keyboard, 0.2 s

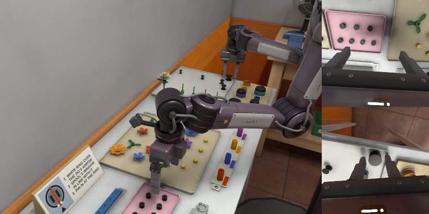R 364 627 1401, 0 100 0, 98 0 -17, 42. L 39 571 621, 0 100 0, 43 0 90, 110. Base. Camera 662, 2 51 86, 100 -5 0

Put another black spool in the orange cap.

R> a1 f1 x15
